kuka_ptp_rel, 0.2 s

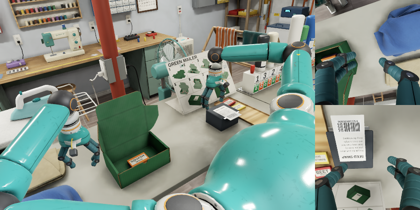R joints 106 101 -79 104 105 -85 -53, 464 -417 126, 0 2 -100, 17 98 2, 88, tips 0 -53 146, 12 52 147, -12 52 147. L joints 104 74 -58 103 96 -97 -65, 523 234 174, 10 -3 -99, 50 87 3, 50, tips 0 34 146, 12 -33 146, -12 -32 146. Torso joints 396. Base. Camera -72 392 674, 66 -56 -49, -68 -73 -9

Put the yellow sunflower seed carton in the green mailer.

R: PTP_REL {A1 -2.30, A2 3.20, A3 0.10, A4 -4.48, A5 0.88, A6 0.25, A7 -8.06}
R: GRIP(87.6)
L: GRIP(50.1)
